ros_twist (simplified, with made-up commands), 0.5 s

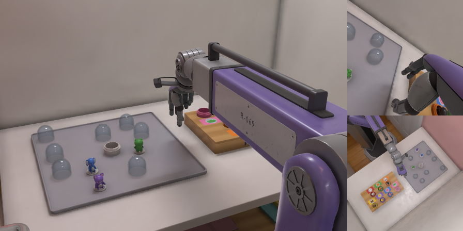R 562 -457 104, 0 0 -100, 65 -76 0, 57, tips 15 12 122, 24 83 123, 6 83 123, -9 31 78, -19 32 70. Base. Camera 60 447 605, 44 -78 -43, -87 -49 0

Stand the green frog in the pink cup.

twist: {linear: {x: 0.122, y: 0.154, z: -0.034}, angular: {x: 0.00, y: 0.00, z: 0.00}}
gripper: {position: 0.057}
thumb: {thumb_x: 0.000, thumb_y: 0.000, thumb_z: 0.000}
index: {index_x: 0.000, index_y: 0.000, index_z: 0.000}
middle: {middle_x: 0.000, middle_y: 0.000, middle_z: 0.000}
ring: {ring_x: 0.000, ring_y: 0.000, ring_z: 0.000}
little: {little_x: 0.000, little_y: 0.000, little_z: 0.000}
cmd_vel: {linear: {x: 0.000, y: 0.000}, angular: {z: 0.000}}
